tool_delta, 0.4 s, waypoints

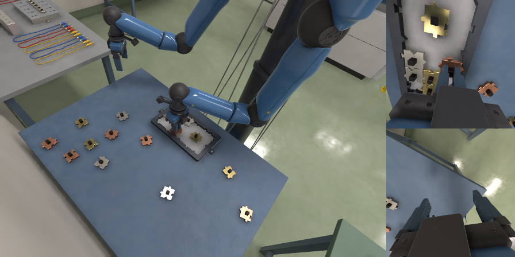R -282 663 848, 1 100 0, 4 0 100, 94. L 15 740 519, 1 100 0, -66 1 -75, 13. Base. Camera 791, 10 81 57, 99 -12 0

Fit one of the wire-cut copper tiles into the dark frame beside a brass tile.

R500500500 L500500505500500500487 B500500500
